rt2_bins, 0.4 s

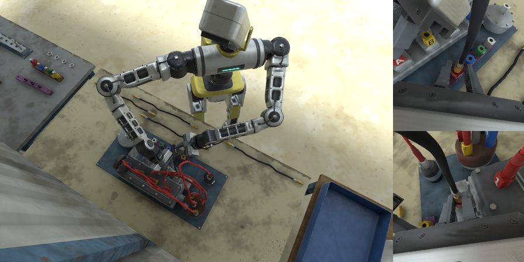R 451 -307 89, 54 53 -65, 70 -72 -1, 14. L 335 -290 75, -4 -76 -65, -100 5 0, 27. Base. Camera 695 -262 1176, -38 7 -92, 18 98 1

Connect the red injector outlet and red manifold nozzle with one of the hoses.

0 128 128 128 128 128 128 255 128 126 146 127 128 128 192 128 128 128
